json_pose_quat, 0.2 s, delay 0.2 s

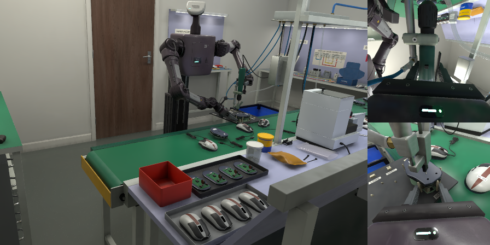R 308 218 28, 54 68 -49, 79 -62 1, 49. L 321 225 282, 48 -88 0, 88 48 6, 46. Base. Camera 1664 -1310 642, -75 58 -32, 60 80 6
{"right": {"position": [0.308, 0.218, 0.028], "rotation": [0.216, -0.775, -0.381, -0.454], "gripper": 0.049}, "left": {"position": [0.321, 0.225, 0.282], "rotation": [0.618, 0.379, 0.598, -0.343], "gripper": 0.046}, "base": [0.000, 0.000, 0.000]}

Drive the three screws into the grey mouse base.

{"right": {"position": [0.308, 0.218, 0.027], "rotation": [0.221, -0.779, -0.377, -0.450], "gripper": 0.040}, "left": {"position": [0.321, 0.225, 0.281], "rotation": [0.619, 0.377, 0.598, -0.344], "gripper": 0.042}}
